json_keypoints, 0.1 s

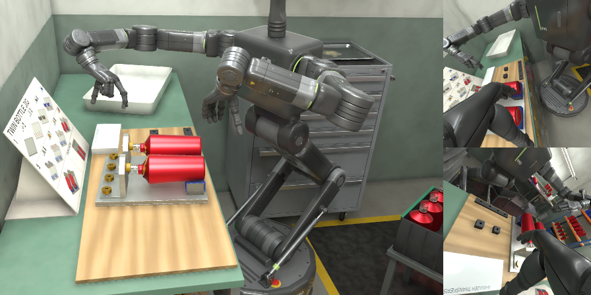R 527 -270 178, 11 14 -98, -59 81 5, 96, tips 16 -12 123, 24 105 124, 6 106 125, -10 41 66, -22 39 59. L 395 203 248, -16 11 -98, 17 98 8, 96, tips 15 12 123, 21 -106 124, 4 -106 125, -13 -107 122, -28 -104 102. Base. Camera 1142 1056 762, -58 -67 -46, -78 63 5
{"right": {"points": [513.8, -286.7, 296.2, 561.2, -317.2, 175.4, 492.7, -223.7, 180.7], "thumb": [15.5, -12.5, 122.8], "index": [24.0, 105.4, 123.8], "middle": [6.0, 105.9, 125.2], "ring": [-9.5, 40.5, 66.1], "little": [-21.5, 38.6, 59.5]}, "left": {"points": [413.8, 190.0, 365.7, 404.2, 260.0, 252.7, 385.0, 146.0, 243.3], "thumb": [14.7, 12.4, 122.9], "index": [21.0, -105.9, 124.1], "middle": [3.9, -106.3, 125.4], "ring": [-12.6, -106.5, 121.8], "little": [-28.1, -104.3, 102.2]}, "base": [0.0, 0.0, 0.000]}

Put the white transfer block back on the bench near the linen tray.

{"right": {"points": [513.0, -311.3, 272.0, 565.4, -334.3, 151.6, 483.1, -252.6, 156.1], "thumb": [15.5, -12.0, 123.2], "index": [24.1, 105.4, 123.8], "middle": [5.9, 105.3, 124.6], "ring": [-9.5, 40.6, 66.1], "little": [-21.3, 38.9, 59.0]}, "left": {"points": [413.7, 190.5, 365.7, 404.0, 260.3, 252.6, 384.8, 146.3, 243.4], "thumb": [14.8, 12.5, 123.4], "index": [21.0, -105.9, 124.2], "middle": [4.0, -106.8, 125.1], "ring": [-12.5, -106.0, 121.9], "little": [-28.3, -104.2, 102.4]}, "base": [0.1, 0.2, 0.000]}
